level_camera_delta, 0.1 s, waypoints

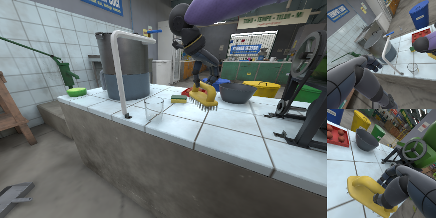R 143 84 414, 0 100 0, 99 0 16, 21, tips 17 21 105, 26 58 106, 7 58 106. L -117 -210 239, 0 100 0, 28 0 -96, 83, tips 17 11 104, 26 -92 107, 7 -92 107. Camera 249, 0 41 91, 100 0 0

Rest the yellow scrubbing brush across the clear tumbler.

R466474504500500500485t501515496i500489496m500494498 L501500500500500500500
